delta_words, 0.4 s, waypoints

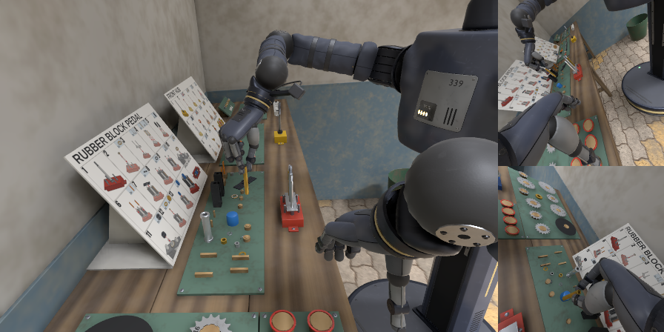R -34 286 610, -1 100 0, -81 -1 -58, 0, tips 15 33 125, 17 53 126, 7 44 66, -10 42 58, -21 41 53. L 133 307 282, -1 100 0, 20 0 -98, 96, tips 15 12 123, 21 -106 124, 4 -106 125, -13 -107 122, -28 -104 102. Base. Camera 447, -3 42 91, 100 7 0

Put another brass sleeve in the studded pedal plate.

R right 111 up 45 away 7 ccw 2 tipright 1 close 1t501509497i500497498m500500500r500500500l500500500 L right 0 B500500500
